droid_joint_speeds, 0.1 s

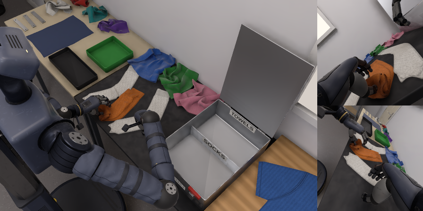R joints 43 52 -66 117 66 -53 -12, 423 -112 904, 0 0 -100, 36 93 0, 53, tips 15 13 124, 21 81 125, 4 81 125, -12 81 122, -27 82 109. L joints 7 48 -74 122 -55 -66 96, 385 137 840, 56 -6 -83, -83 9 -56, 41, tips 15 -20 124, 21 -75 125, 4 -76 125, -13 -76 122, -28 -78 109. Torso joints 763. Base. Camera -26 -738 2062, 41 46 -79, 73 -68 -1

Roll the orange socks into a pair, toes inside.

[0.00, 0.00, 0.00, 0.00, 0.00, 0.00, 0.00, 0.45, 0.000, 0.000, 0.000, 0.000, 0.000, 0.000, 0.000, 0.000, 0.000, 0.000, 0.000, 0.000, 0.000, 0.000, 0.000, -0.18, -0.08, -0.07, -0.31, -0.99, -0.12, 0.60, 0.55, 0.000, 0.000, 0.000, 0.000, 0.000, 0.000, 0.000, 0.000, 0.000, 0.000, 0.000, 0.000, 0.000, 0.000, 0.000, 0.000, 0.000, 0.000, 0.00]
